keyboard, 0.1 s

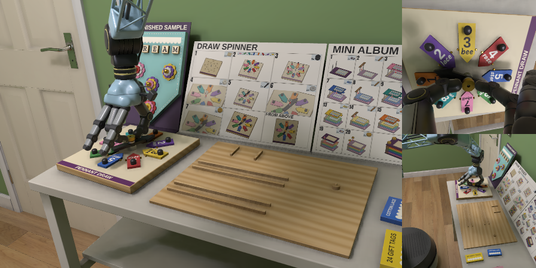R -237 438 999, -6 99 -9, -58 -11 -80, 25, tips 0 -26 158, 30 122 159, 0 22 160, -30 124 157. Camera 495, -3 40 92, 100 8 0

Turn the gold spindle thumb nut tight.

> w1 e9 x5 index 0 -2 2 middle 0 -1 0
